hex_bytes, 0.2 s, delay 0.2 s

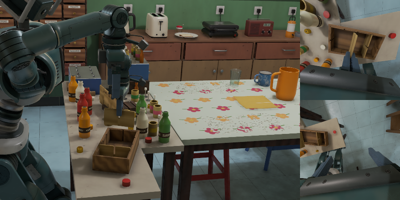R -88 410 1193, 0 100 0, 20 0 -98, 110. L -91 652 1587, -2 100 1, -17 0 -99, 4. Base. Camera 838, 2 35 94, 100 -5 0

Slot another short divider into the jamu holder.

8008008008008008000007FD8348DF8027F97EDFFF800800800
